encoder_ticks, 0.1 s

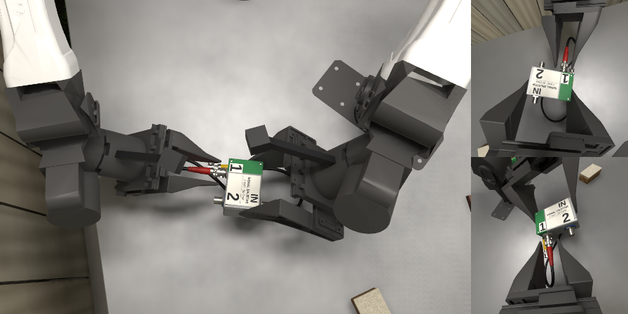R joints 47 42 78 42 42 112, 291 171 80, -41 65 -64, 85 53 1, 27. L joints -12 -48 158 39 62 113, 276 226 89, 54 -37 -75, -80 -51 -32, 69. Camera 367 274 776, -16 -13 -98, -62 79 0
2582,2530,2939,2528,2529,3324,27,1916,1507,3841,2489,2751,3330,69

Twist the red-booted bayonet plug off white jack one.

2583,2532,2939,2528,2530,3325,27,1916,1507,3841,2489,2751,3330,59
